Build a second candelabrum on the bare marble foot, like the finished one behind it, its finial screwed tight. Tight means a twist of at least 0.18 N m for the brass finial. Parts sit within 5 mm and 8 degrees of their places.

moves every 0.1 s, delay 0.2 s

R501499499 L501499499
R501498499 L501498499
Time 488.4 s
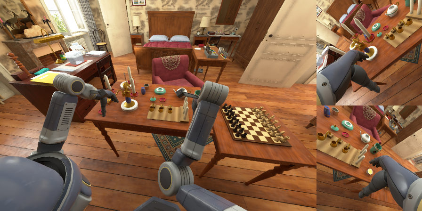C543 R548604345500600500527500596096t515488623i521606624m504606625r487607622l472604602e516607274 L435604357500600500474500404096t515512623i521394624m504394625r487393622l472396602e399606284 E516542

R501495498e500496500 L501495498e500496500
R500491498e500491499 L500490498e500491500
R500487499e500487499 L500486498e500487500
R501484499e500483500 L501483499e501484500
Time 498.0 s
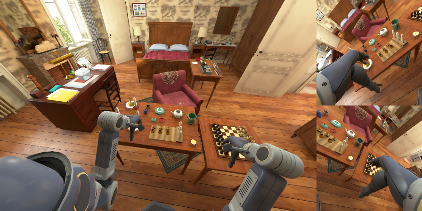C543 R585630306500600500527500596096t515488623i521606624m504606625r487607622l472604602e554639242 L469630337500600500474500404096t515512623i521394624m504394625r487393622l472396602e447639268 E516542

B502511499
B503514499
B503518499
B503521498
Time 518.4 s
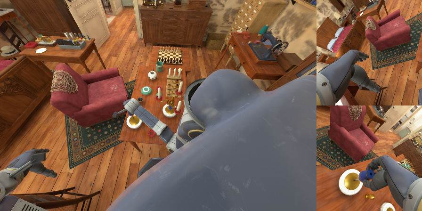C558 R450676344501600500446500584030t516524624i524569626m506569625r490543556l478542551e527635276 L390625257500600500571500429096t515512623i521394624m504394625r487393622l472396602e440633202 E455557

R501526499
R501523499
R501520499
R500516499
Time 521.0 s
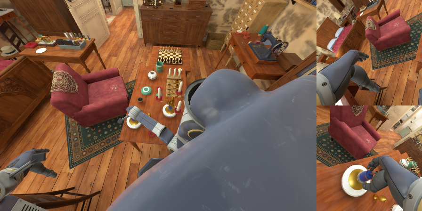C558 R450690344500600500446500584047t515516624i524578625m506578625r490540563l479539558e528635275 L390625257500600500571500429096t515512623i521394624m504394625r487393622l472396602e440633202 E455557

R502465500500501500500t500491500r500500502
R509472502500503500500m500505500r500500502
R518482503499506500500
R530493503499509500500
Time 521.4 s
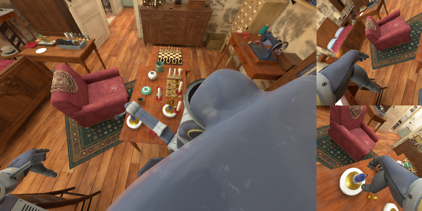C558 R451675344500600501447500585064t515508625i524587625m507587625r490540565l479539560e528635275 L390625257500600500571500429096t515512623i521394624m504394625r487393622l472396602e440633202 E455557

R538501502500510500500
R544508499500511500500
R547512496500512500500t500505500i500495500m500496500
R548515493500513500500i500494500m500495500
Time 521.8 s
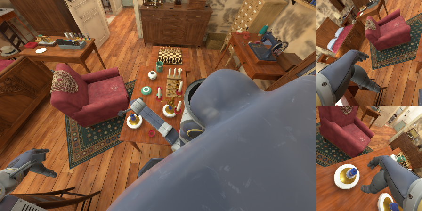C558 R464674345500600500459500591066t515506625i524587625m507587625r490540566l479539560e538635271 L390625257500600500571500429096t515512623i521394624m504394625r487393622l472396602e440633202 E455557

R547517489500513500500t500505500i500494500m500495500
R545519485500513500500t500504500i500495500m500495500e538487486
R543521482500513500500t500504500i500496500m500495500
R542522479500513500500t500504500
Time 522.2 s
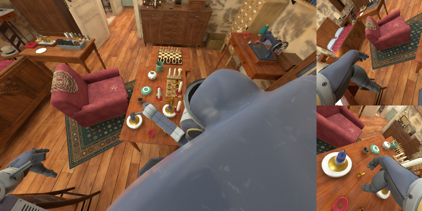C558 R485681342500600500478500597055t515511625i524581625m506582625r490540566l479539560e554630265 L390625257500600500571500429096t515512623i521394624m504394625r487393622l472396602e440633202 E455557

R540523476500514500500t500504499i500497500
R536524474500513500500t500501500i500499500
R532525473500513500500
R527524474500512500500i500501500e510489487
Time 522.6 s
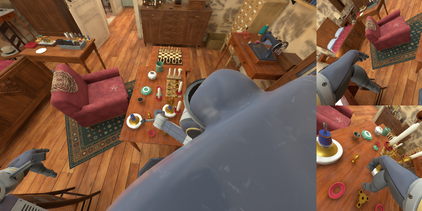C558 R503691332500600500498500600046t515516624i524577625m506578625r490540566l479539560e566623257 L390625257500600500571500429096t515512623i521394624m504394625r487393622l472396602e440633202 E455557

R521522477500510500500e506493491
R515521483500508499500
R509519489500506500500
R505515494500504500500
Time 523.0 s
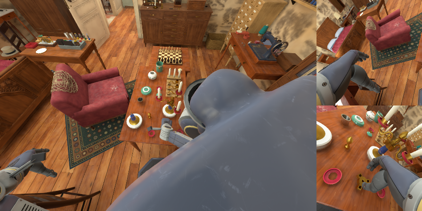C558 R514701322500600500515500599047t515515624i524578625m506578625r490540566l479539560e569619252 L390625257500600500571500429096t515512623i521394624m504394625r487393622l472396602e439633203 E455557

R502511497
R501506499
hold
hold
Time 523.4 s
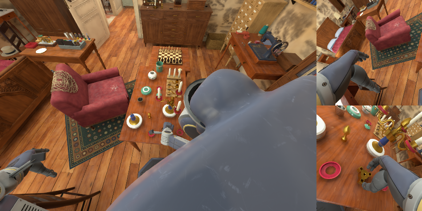C558 R516708319500600500520500598048t515515624i524578625m506578625r490540566l479539560e567620251 L390625257500600500571500429096t515512623i521394624m504394625r487393622l472396602e439633203 E455557

hold
hold
R500505500500501500500t500492500i500509500m500509500
R499510500t500491500m500510500
R499512499i500507500
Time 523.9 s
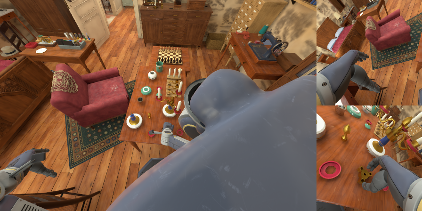C558 R516709320500600500520500598051t515514625i524580625m507580625r490540566l479539560e567621252 L390625257500600500571500429096t515512623i521394624m504394625r487393622l472396602e439633203 E455557

R500512499
R500510499
R501508499t500505500i500495500m500496500
R501506500m500495500
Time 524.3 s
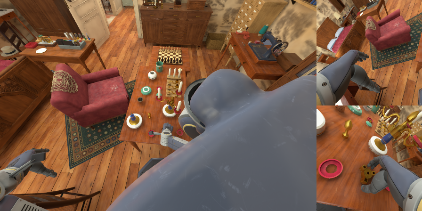C558 R515714319500600500520500598066t515506624i524587625m507587625r490540566l479539560e565622253 L390625257500600500571500429096t515512623i521394624m504394625r487393622l472396602e440633203 E455557

R500504500i500495500m500495500
Rt500502500i500498500m500499500
Rt500510499i500495500m500495499r500500498l500500498
Rt500504500i500495500m500495500r499500500l501500500
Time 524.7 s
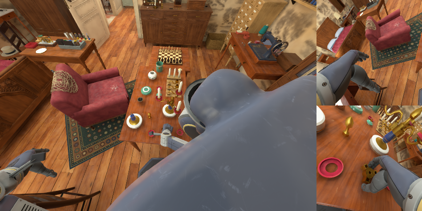C558 R515716320500600500520500598055t515511625i524581625m506582625r490540566l479539560e564623253 L390625257500600500571500429096t515512623i521394624m504394625r487393622l472396602e440633203 E455557

Rt500504500i500495500m500495500r500500501
Rt500499500i500499500m500500501r500500501l500500501
Rt501512499i500496500m500496499r500500499l500500499
Rt501523496i499491499m500491498r500500497l500500497
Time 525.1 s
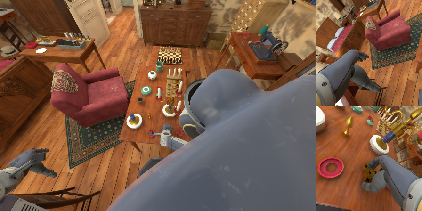C558 R515716320500600500520500598048t515515624i524578625m506579626r490540566l479539560e564623253 L390625257500600500571500429096t515512623i521394624m504394625r487393622l472396602e439633203 E455557

Rt502529493i499486498m499487496
Rr500500497l501501497
Rt502529492i498484497m499485496r500500497
Rm500485496l501501498
Rr500500497l500500498
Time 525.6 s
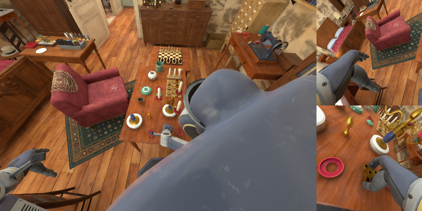C558 R515716320500600500520500598044t515518624i524578625m506578625r490540562l479540556e564623253 L390625257500600500571500429096t515512623i521394624m504394625r487393622l472396602e439633203 E455557

Rl500500498
R501498499
R501493499r500501497l500501498
R500486500500499500500
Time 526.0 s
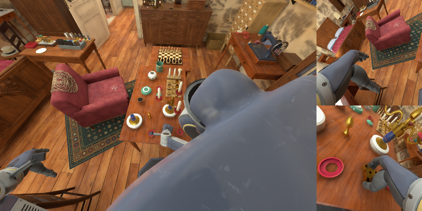C558 R515716319500600500520500598044t515519624i523578625m506578625r490540559l479540553e564623253 L390625257500600500571500429096t515512623i521394624m504394625r487393622l472396602e439633203 E455557

R497477501500497501500
R494470502500493500500
R486465504500490500500r499501499l500501499e511495504
R477462507500489500500e507499509
